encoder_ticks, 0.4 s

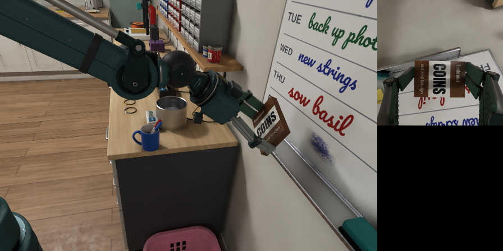R joints 44 -2 121 -8 36 23, 586 -566 304, 53 -62 -58, 83 53 20, 139. Torso joints 21. Camera -28 -674 676, 73 42 -54, 52 -85 5
2546,2024,3423,1963,2456,2312,139,21

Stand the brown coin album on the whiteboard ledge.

2672,2056,3489,2211,2358,1946,130,21
